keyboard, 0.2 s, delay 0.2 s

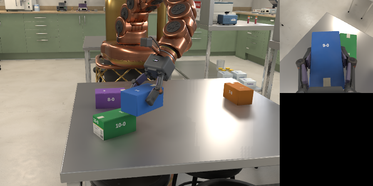R 3 257 750, -50 68 -54, -73 0 68, 61. Camera 376, 0 31 95, 100 -1 0

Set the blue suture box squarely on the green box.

> a2 w2 e3 x2
